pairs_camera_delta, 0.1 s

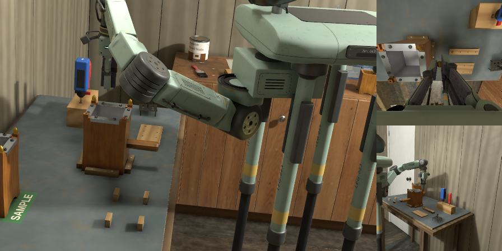R -241 -129 1716, -10 91 40, 5 -40 92, 9. Base. Camera 816, 10 -91 -39

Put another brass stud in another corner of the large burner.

position x=-11 y=+10 z=-48 rotation rx=-0.3 ry=+0.0 rz=-0.2 grip=-9 | base forward=+0 left=+0 turn_left=+0.0
